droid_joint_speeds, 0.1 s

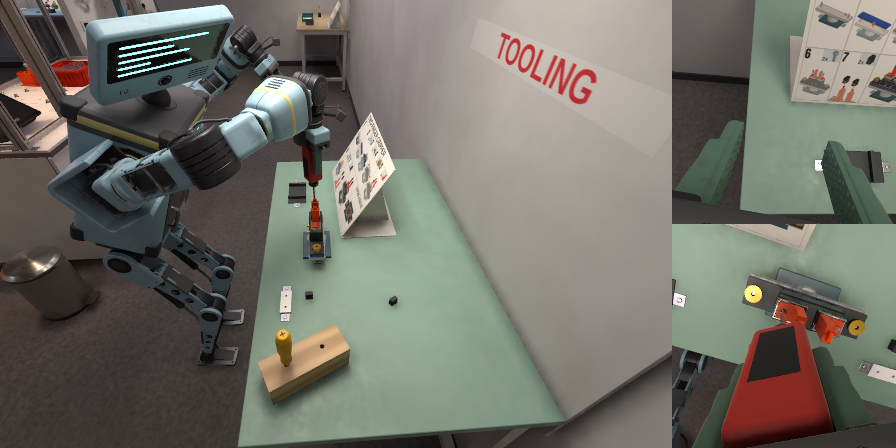R joints 143 25 -100 84 -66 96 25, 525 -124 1131, 0 -1 -100, 54 -84 1, 42. L joints 111 80 -44 131 -90 93 42, 426 350 1186, 65 -10 -76, -15 -99 0, 58. Torso joints 421. Base. Camera 544 -894 1590, 5 75 -66, 100 -5 1

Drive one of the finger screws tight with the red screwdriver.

[0.04, -0.02, 0.03, -0.02, 0.04, 0.05, 0.01, 0.71, 0.00, 0.02, 0.00, 0.01, 0.01, -0.01, 0.00, 0.47, 0.000, 0.000, 0.000, 0.00]
